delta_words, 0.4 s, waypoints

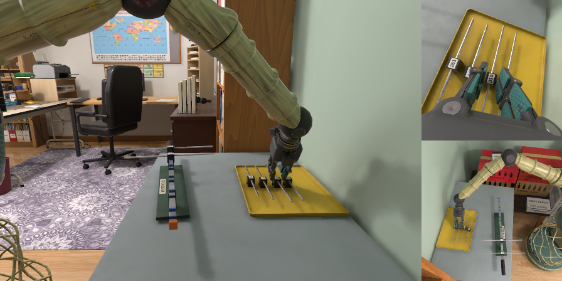R 223 321 832, -2 83 56, 100 0 4, 27. Camera 383, 0 25 97, 100 0 0

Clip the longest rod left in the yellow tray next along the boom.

R left 1 down 9 away 6 tipaway 1
